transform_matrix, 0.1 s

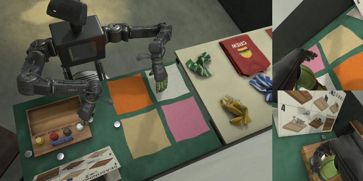R 487 -80 120, 1 0 -100, 65 -76 0, 30, tips 15 24 124, 24 70 125, 6 69 125, -10 43 56, -22 42 51. L 430 330 205, 0 0 -100, -100 0 0, 96, tips 15 12 123, 21 -106 124, 4 -106 125, -13 -107 122, -28 -104 102. Base. Camera 862 -83 1216, -37 26 -89, 37 92 11
right matrix: 0.763 0.646 0.005 0.487 0.646 -0.763 0.000 -0.080 0.004 0.004 -1.000 0.120; gripper: 0.030; thumb: 0.015 0.024 0.124; index: 0.024 0.070 0.125; middle: 0.006 0.069 0.125; ring: -0.010 0.043 0.056; little: -0.022 0.042 0.051
left matrix: 0.001 -1.000 -0.003 0.430 -1.000 -0.001 -0.001 0.330 0.001 0.003 -1.000 0.205; gripper: 0.096; thumb: 0.015 0.012 0.123; index: 0.021 -0.106 0.124; middle: 0.004 -0.106 0.125; ring: -0.013 -0.107 0.122; little: -0.028 -0.104 0.102
base: 0.000 0.000 0.000

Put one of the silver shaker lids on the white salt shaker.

right matrix: 0.769 0.639 -0.001 0.492 0.639 -0.769 -0.006 -0.123 -0.005 0.004 -1.000 0.118; gripper: 0.015; thumb: 0.018 0.052 0.115; index: 0.022 0.055 0.121; middle: 0.006 0.056 0.120; ring: -0.011 0.044 0.055; little: -0.021 0.041 0.051
left matrix: 0.001 -1.000 -0.001 0.430 -1.000 -0.001 0.000 0.330 0.000 0.001 -1.000 0.205
